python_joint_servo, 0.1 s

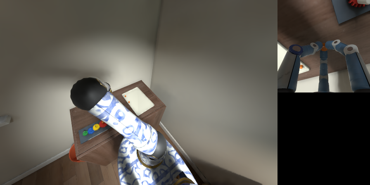R joints -46 37 -42 114 37 40 -55, 485 84 82, 6 -1 -100, 81 59 4, 9, tips 0 -11 145, 11 6 145, -11 6 145. Torso joints 533. Base. Camera 7 111 755, 57 -34 -75, -51 -86 0
arm.servo_j([-0.797, 0.637, -0.739, 1.986, 0.642, 0.702, -0.963])
arm.gripper.move(0.009)
arm.move_thumb(0.000, -0.011, 0.145)
arm.move_index(0.011, 0.006, 0.145)
arm.move_middle(-0.011, 0.006, 0.145)
torso.move(0.533)
base.move(0.000, 0.000, 0.000)

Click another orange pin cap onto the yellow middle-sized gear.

arm.servo_j([-0.942, 0.617, -0.764, 2.002, 0.629, 0.718, -0.854])
arm.gripper.move(0.000)
arm.move_thumb(0.000, 0.005, 0.136)
arm.move_index(-0.011, -0.006, 0.130)
arm.move_middle(0.011, -0.006, 0.130)
